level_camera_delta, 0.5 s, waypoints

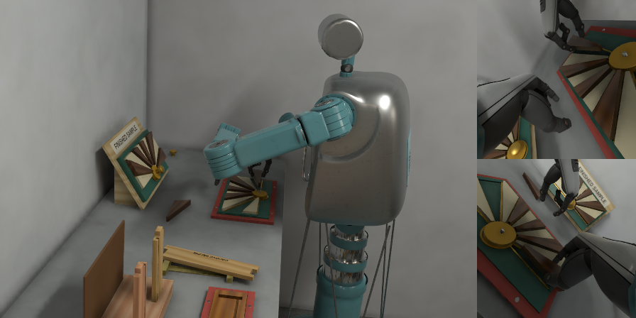R 123 712 1853, 0 100 3, -100 0 -5, 15, tips 15 25 124, 15 65 125, 6 44 63. L -23 695 1737, -23 97 1, -5 0 -100, 29, tips 15 -17 125, 15 -77 126, 6 -44 74. Base. Camera 1529, 2 34 94, 100 -7 0

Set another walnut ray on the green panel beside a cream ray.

R500500500500500500486t501509498i501491498m500500500 L467499466499458510501t500500500i500500500m500500500 B500500500
